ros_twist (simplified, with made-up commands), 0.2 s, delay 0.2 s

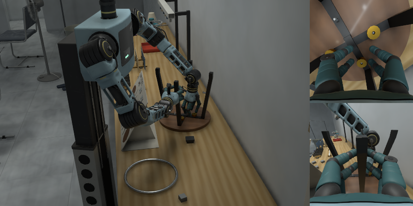R 273 280 251, 17 99 0, 99 -17 0, 12, tips 18 -13 129, 19 15 130, -19 15 130, -19 -13 129. L 329 431 50, -7 5 -100, 58 81 0, 35, tips 18 25 131, 19 -25 131, -19 -26 131, -19 25 131. Base. Camera 531 -1342 1025, -20 87 -46, 98 20 -5

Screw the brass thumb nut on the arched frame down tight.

right_twist: {linear: {x: 0.000, y: 0.000, z: 0.000}, angular: {x: 0.00, y: 0.00, z: 0.00}}
right_gripper: {position: 0.000}
right_thumb: {thumb_x: 0.000, thumb_y: 0.000, thumb_z: 0.000}
right_index: {index_x: 0.000, index_y: 0.000, index_z: 0.000}
right_middle: {middle_x: 0.000, middle_y: 0.000, middle_z: 0.000}
right_ring: {ring_x: 0.000, ring_y: 0.000, ring_z: 0.000}
left_twist: {linear: {x: 0.000, y: 0.000, z: 0.000}, angular: {x: 0.00, y: 0.00, z: 0.00}}
left_gripper: {position: 0.034}
left_thumb: {thumb_x: 0.000, thumb_y: 0.000, thumb_z: 0.000}
left_index: {index_x: 0.000, index_y: 0.000, index_z: 0.000}
left_middle: {middle_x: 0.000, middle_y: 0.000, middle_z: 0.000}
left_ring: {ring_x: 0.000, ring_y: 0.000, ring_z: 0.000}
cmd_vel: {linear: {x: 0.000, y: 0.000}, angular: {z: 0.00}}
